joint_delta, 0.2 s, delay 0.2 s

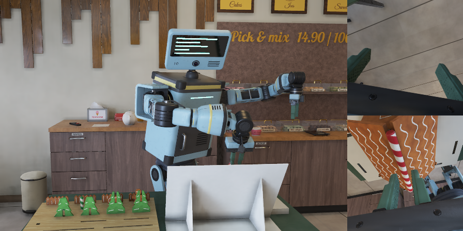R joints 99 33 -92 83 -68 88 84, 469 -145 999, -34 24 -91, -58 -81 0, 22. L joints 111 72 -78 102 97 -108 52, 415 431 1151, 0 -1 -100, -35 94 0, 110. Torso joints 494. Base. Camera 1323 -1241 1367, -75 65 -12, 66 76 0

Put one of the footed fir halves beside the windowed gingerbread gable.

R520587510592486538416500 B500500500
